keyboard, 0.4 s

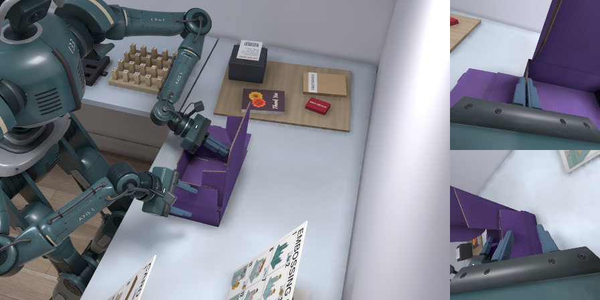R -71 1049 859, 66 70 26, -22 52 -82, 48. L 18 1114 1105, 85 46 -25, -28 0 -96, 2. Base. Camera 1170, 1 71 71, 100 -2 0

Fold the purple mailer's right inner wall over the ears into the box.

R> d9 f27 w35 i3 l1 z10 L> x2
